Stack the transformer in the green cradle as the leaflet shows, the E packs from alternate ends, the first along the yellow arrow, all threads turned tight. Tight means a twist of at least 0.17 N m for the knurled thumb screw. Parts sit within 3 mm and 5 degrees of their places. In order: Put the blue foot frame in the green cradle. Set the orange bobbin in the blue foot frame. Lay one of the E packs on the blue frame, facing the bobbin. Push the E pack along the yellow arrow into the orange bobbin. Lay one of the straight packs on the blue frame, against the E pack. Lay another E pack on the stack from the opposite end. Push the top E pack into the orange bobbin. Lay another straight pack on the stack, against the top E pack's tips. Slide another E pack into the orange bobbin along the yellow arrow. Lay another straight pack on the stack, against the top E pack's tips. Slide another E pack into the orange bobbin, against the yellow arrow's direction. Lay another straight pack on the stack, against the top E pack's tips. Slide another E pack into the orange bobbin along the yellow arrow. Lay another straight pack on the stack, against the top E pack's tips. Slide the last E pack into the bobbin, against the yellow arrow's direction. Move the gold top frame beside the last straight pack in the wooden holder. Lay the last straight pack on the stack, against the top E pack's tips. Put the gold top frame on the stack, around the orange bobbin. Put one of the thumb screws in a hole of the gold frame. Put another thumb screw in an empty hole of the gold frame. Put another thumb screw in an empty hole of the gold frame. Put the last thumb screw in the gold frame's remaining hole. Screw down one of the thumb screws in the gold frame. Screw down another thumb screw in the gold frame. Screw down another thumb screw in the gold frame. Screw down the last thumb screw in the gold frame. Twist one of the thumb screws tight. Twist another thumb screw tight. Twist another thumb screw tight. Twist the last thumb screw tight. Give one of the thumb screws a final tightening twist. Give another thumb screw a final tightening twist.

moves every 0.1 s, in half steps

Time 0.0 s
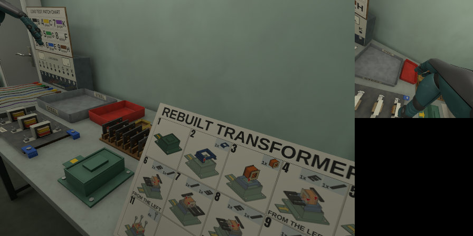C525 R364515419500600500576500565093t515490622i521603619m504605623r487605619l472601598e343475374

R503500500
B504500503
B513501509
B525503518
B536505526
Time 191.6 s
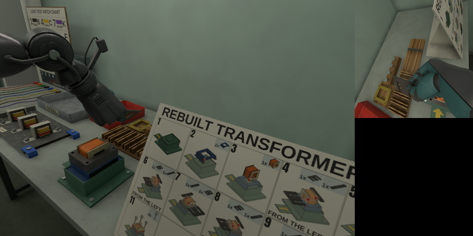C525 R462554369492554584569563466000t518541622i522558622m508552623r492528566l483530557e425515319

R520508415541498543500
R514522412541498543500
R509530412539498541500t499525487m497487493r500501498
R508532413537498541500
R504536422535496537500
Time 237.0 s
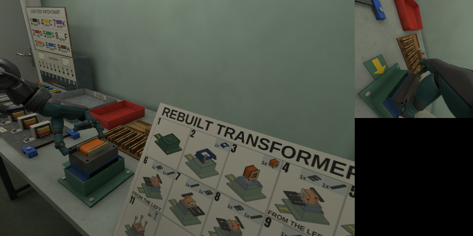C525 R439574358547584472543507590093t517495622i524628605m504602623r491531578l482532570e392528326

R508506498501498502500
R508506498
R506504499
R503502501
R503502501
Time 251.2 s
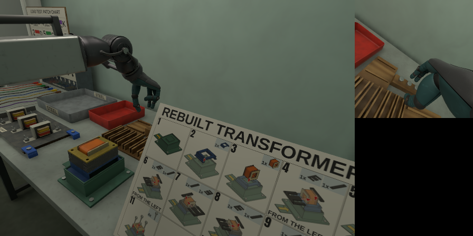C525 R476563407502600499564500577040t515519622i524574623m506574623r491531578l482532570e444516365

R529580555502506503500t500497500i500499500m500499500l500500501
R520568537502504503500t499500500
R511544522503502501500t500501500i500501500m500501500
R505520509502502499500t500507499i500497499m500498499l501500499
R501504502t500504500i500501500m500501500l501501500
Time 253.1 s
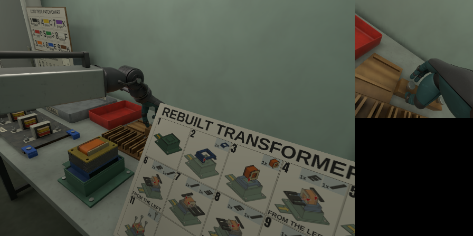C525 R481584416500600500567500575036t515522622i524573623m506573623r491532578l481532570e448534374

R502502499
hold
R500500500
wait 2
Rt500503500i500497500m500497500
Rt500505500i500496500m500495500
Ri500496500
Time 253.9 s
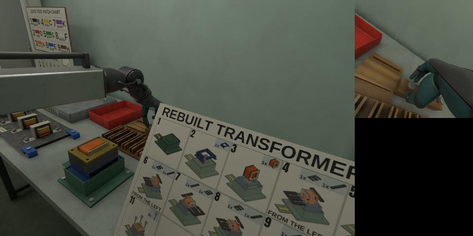C525 R481584416500600500567500575031t515524622i524571623m506571623r491532578l481532570e448534374

Rt500504500i500496500m500495500
Rt500504500i500496500m500495500
Rt500504500i500496500
Rt500504500i500496500m500495500
Rt500504500i500496500m500495500
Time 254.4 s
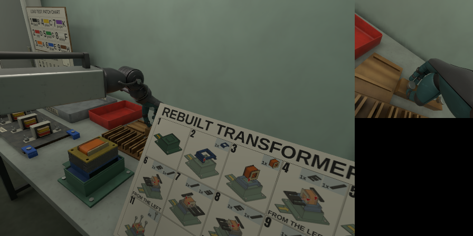C525 R481584416500600500567500575019t515530622i524565623m506564623r491532578l481532570e448534374

Rt500504500i500495500m500495500
Rt499500500i500495499m500501500
Rt500502499i500499500m500499499
Rt501509497i499498500m500495498r500499498l501500499
Rt502515495i499495499m499492497r500499496l502499496
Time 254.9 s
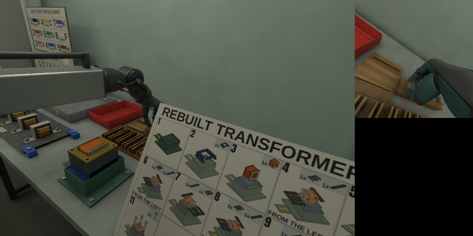C525 R481584416500600500567500575016t515531622i524563623m506562623r491532578l482532570e448534374

hold
R500496500i499493499r500499496l502499496
R502492499r500499496l502500496
R502482499r500499496l501500496
R500466500r500499496l501499496
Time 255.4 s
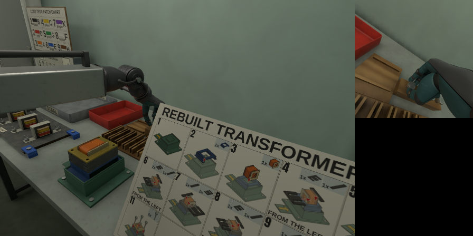C525 R481582416500600500567500575014t515532622i524562623m506561623r492530572l483531563e448532374

R498448497r500499496l501499496
R495432491r500499496l501500496
R487420480t501514495r500499496
R480414468t501516494i499493498m500492497r500499496
R472418454t501518494i498492498r500500496l500501498
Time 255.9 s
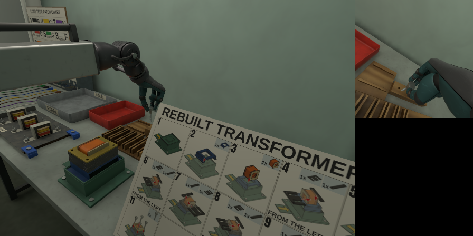C525 R478563412500600500567499575014t515533622i524562623m506561623r492528567l484530558e445516369

R463432443499500503500t502518494i498491498m500491497
R454454429t502518493r500500497
R447480417t502517493m500490496r500500497
R443494411
R442500409
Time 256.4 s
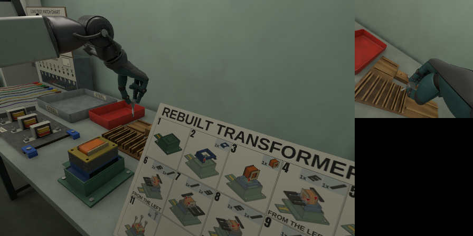C525 R465552392500600501567500575013t515533622i523561623m506561623r492529564l483531556e432507350

R440502410
R439502408
R446506416
R455514431
R471518452
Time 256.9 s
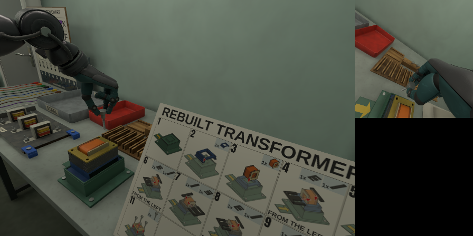C525 R449553368500600501567500575013t515533622i523561623m506561623r492529564l483531556e416508327

R486518478
R496512493t501515494i499493498m500492496
R500506500t501513496i499495499m500494498
hold
hold
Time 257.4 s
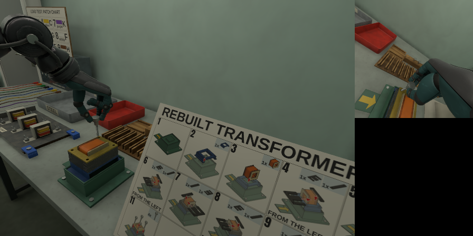C525 R447556365499600500567500575014t515532622i523561623m506561623r492529564l483531556e414511324

Rm500493497
hold
hold
hold
hold
R502504503499500498500
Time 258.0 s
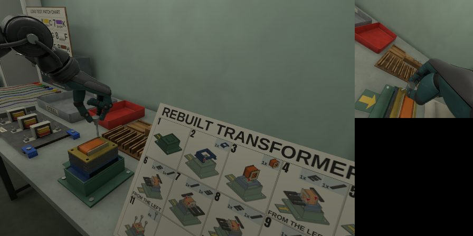C525 R447556365499600500567500575014t515532622i523561623m506561623r492529564l483531556e414511324

R503506505
R502510503497500499500
R503514501
R503518501
R500520500
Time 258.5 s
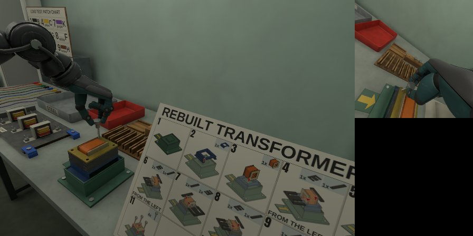C525 R447559365500600499567501575014t515532622i523561623m506561623r492529564l483531556e414513325

R500522500
R501522502
R501522502
R500520500
R502514499
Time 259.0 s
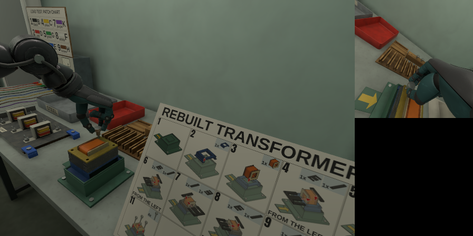C525 R447565365500600499567501575014t515532622i523561623m506561623r492529564l483531556e414518325

R503508501
R501504502
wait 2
Rt501507498i500497500m500497499r500500499
Rt500501500i500501500m500500501r500500499
Rt500499500m500501500r499500500
Rr499500500
Rt500499499i500501500m500501499r500500499
Ri500501500m500501499r500500499
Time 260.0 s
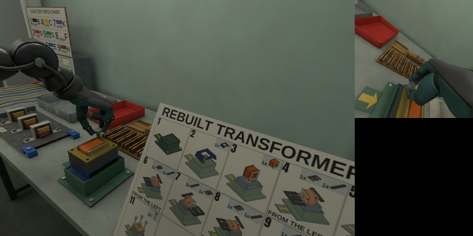C525 R447566365500600499567501575018t515530622i524563623m506563623r492528565l483531556e414519325

Rt500495500i500506500m500506500r501500500l500500501
Rt500492500i500509500m500510500r500501505l500499505
Rt500492500i500510500m500510500r500501506l499500510
Rt500495500i500505500m500506500l500499508
Ri500502500m500502500r499502506l500501508
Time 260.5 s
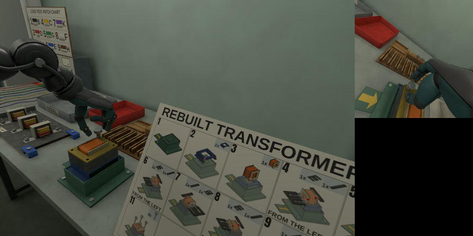C525 R447566365500600499567501575036t515522622i524573623m506574623r492529571l482530564e414519325

Rr499502505l500501506
Rr499502504
Rr500501503
R503496501r500500502l500501502
R503490501
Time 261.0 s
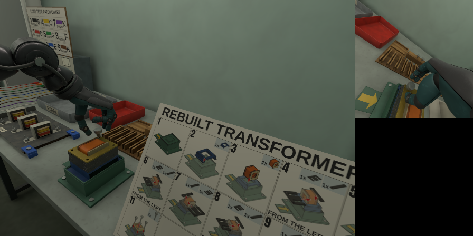C525 R447566365500600499567501575037t515522622i524573623m506574623r492532577l482532570e414519325

R500478500
R500464500
R501460502
R503466501
R502478499
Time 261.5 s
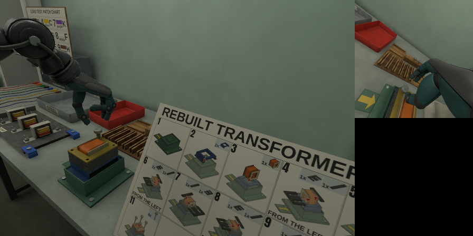C525 R447557365500600499567501575037t515522622i524573623m506574623r492531578l482532570e414511325

hold
hold
hold
R501500502 B500496500
B502484500
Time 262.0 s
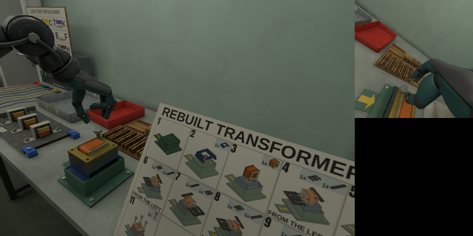C525 R448556365500600499567501575037t515522622i524573623m506574623r492531578l482532570e414511325

B503470500
B504465500
B503472500
B501487500
hold
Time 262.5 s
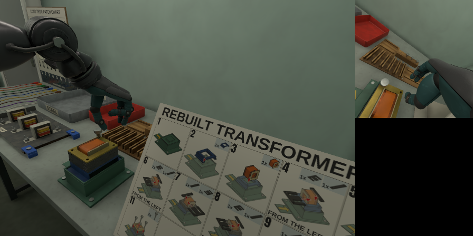C525 R461557358500600499567501575037t515522622i524573623m506574623r492531578l482532570e427510319

hold
hold
hold
hold
hold
hold
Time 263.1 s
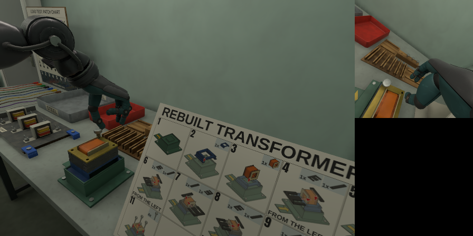C525 R460556359500600499567501575037t515522622i524573623m506574623r492531578l482532570e427510319

R509502515
R521502534
R537504560
R548506583
R556506595
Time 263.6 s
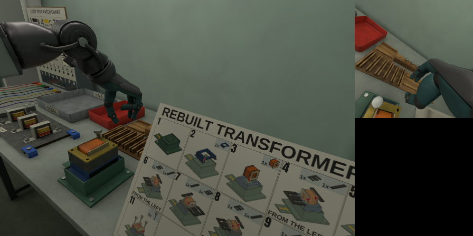C525 R467557371500600498567501575037t515522622i524573623m506574623r492531578l482532570e434511331

R558506598502500499500
R558508598
R557510597
R553526590
R546546579503500501500
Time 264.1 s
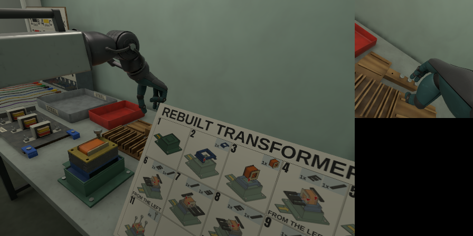C525 R482561398500600498567501575037t515522622i524573623m506574623r492531578l482532570e450513356

R537568564
R530580549
R521564534
R513540520
R505520509
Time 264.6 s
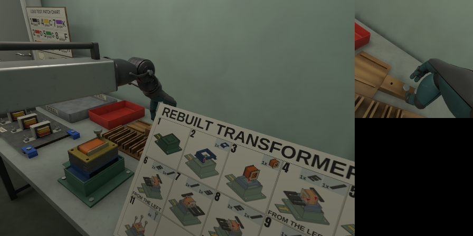C525 R490577411499600499567501575037t515522622i524573623m506574623r492531578l482532570e458527368

hold
hold
hold
hold
R500506500
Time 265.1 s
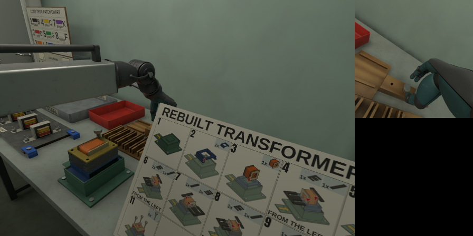C525 R490578411500600500567500575037t515522622i524573623m506574623r492531578l482532570e458528368

R500514500
R499522498
R499528498502500499500
R500522500
R500512500
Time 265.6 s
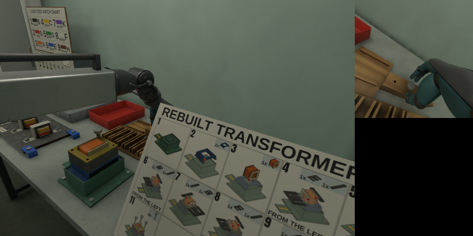C525 R490584411500600501567499575037t515522622i524573623m506574623r492531578l482532570e458533368

hold
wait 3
Rt500502500i500496500m500498500
Rt500505500i500493500m500495500
Rt500505500i500493500m500495500
Rt500505500i500493500m500495500
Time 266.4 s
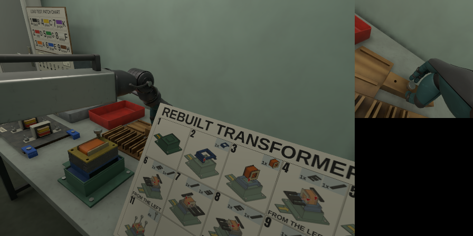C525 R489584411500600501567499575028t515525622i524567623m506570623r492531578l482532570e457534368

Rt500504500i500493499m500495500
Rt500504500i500493499m500495500
Rt500504500m500495500
Rt500505500i500501500m500495500
Rt500505500m500495500
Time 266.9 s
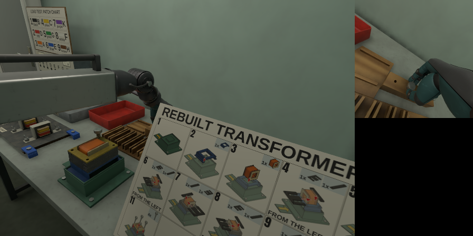C525 R489584411500600501567499575017t515530622i524561623m506563623r492531578l482532570e457534368

Rt500503499i499498499m500498499
Rt501508497i499493499m500496498r500499497l501500499
Rt501513495i499492498m499493496r500499496l502499496
Rr500499496
R502496499r500499496l502500496
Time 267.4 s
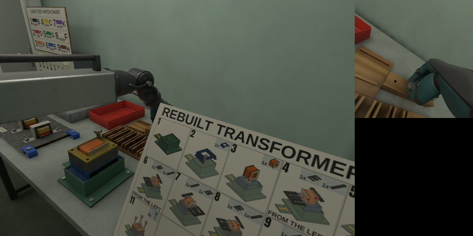C525 R489584411500600501567499575014t515532622i524560622m506562623r492531575l483531567e457534368

R502490499r500499496l502500496
R500474500m500494498r500499496
R500456500r500499496l501499496
R499440494r500499496l500499496
R493428485
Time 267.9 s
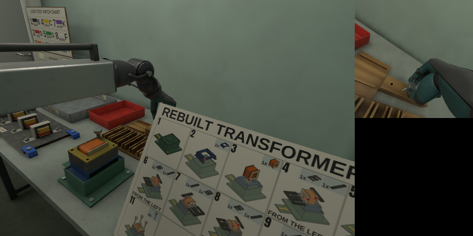C525 R489575410500600501567499575014t515532622i524560622m506562623r492529570l484530561e457526367

R486416473r500499496l500500497
R479412459r500499496
R471426445t501514495i499493498m500492497r500500496
R465444432t501515494i498492498r500500497l500501499
R458468420t501517493i498491497m500491496r500500497
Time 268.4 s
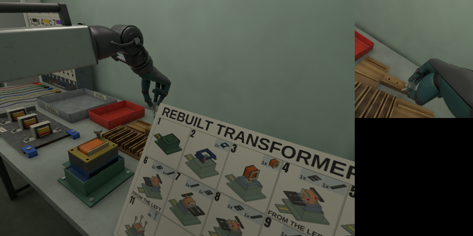C525 R482554398501600501567499575014t515532622i524560622m506562623r492528566l483531557e450508355

R452488410i498491498r500500497
R450500404l501500500
R450502404
R450502404
R450502406
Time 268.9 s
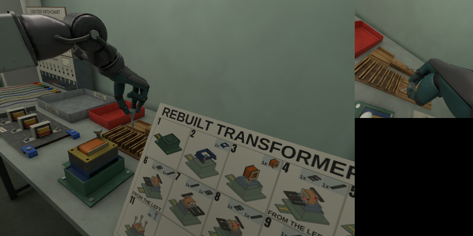C525 R469552371501600501567499575013t514532621i524560622m506562623r492528564l483531556e435508330

R457508418
R469516437
R481518465
R493516485t503515495i499493498m499492497
Rt503513496i499494499m499493497
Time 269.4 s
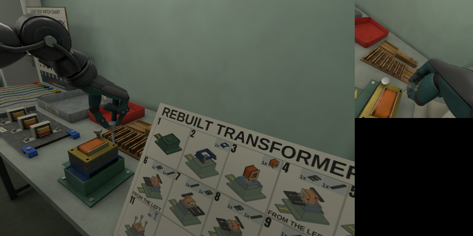C525 R461556357501600501567499575013t514532621i524560622m506562623r492528564l483531556e427511316

R503502501498500501500t502512497i499495499
R501500502t502512496
Rm500494498
hold
R501504502499500503500
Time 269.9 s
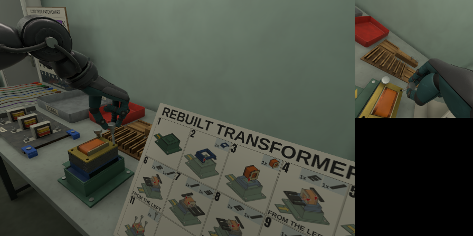C525 R461556357500600500567500575014t515532622i524560622m506561623r492528564l483531556e427511316

R502506503500500504500
R502510503500500504500
R502514503
R501518502
R500520500
